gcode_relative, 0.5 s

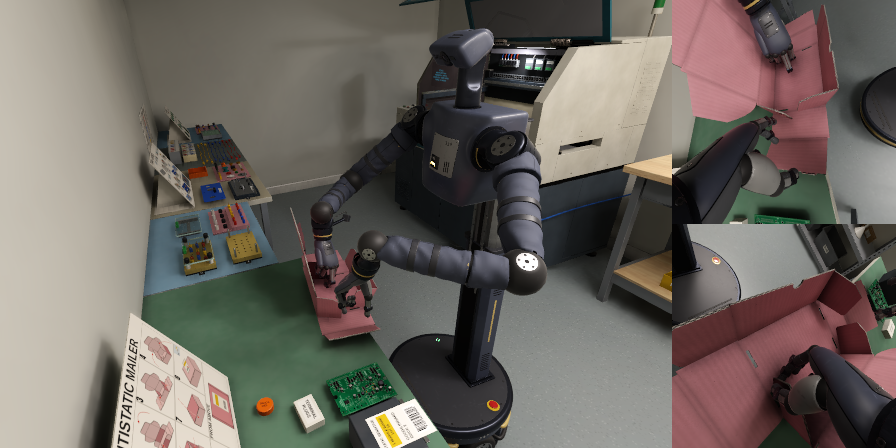R 505 -81 886, 26 -37 -89, -19 89 -42, 16, tips 24 45 122, 22 61 122, 2 90 119, -10 40 67, -21 39 61. L 496 236 962, -7 29 -96, -42 86 29, 71, tips 20 -33 125, 25 -133 108, 7 -105 126, -10 -41 66, -21 -39 61. Base. Camera 790 947 1613, -28 -85 -45, -94 34 -5

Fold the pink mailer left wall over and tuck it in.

T1 G91 G1 X0.0 Y0.0 Z0.0 A0.0 B0.0 C0.0 S1.2
T2 G91 G1 X16.8 Y-26.3 Z-27.6 A7.6 B1.5 C-4.4 S70.6
